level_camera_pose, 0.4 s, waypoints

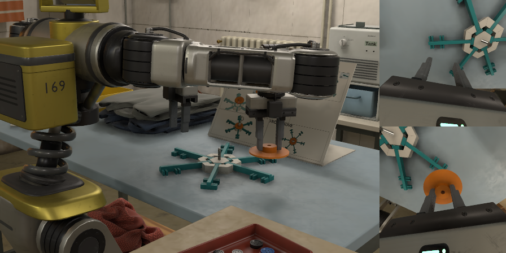R 190 363 1158, 0 100 0, 99 0 11, 35. L -30 367 1351, -4 100 -2, 52 0 -85, 52. Base. Camera 1269, 0 26 96, 100 0 0
R548591539500600500599500511035 L492592588496600498552500415052 B500500500

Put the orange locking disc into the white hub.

R528593563500600500582500557025 L477581623494599491580500440052
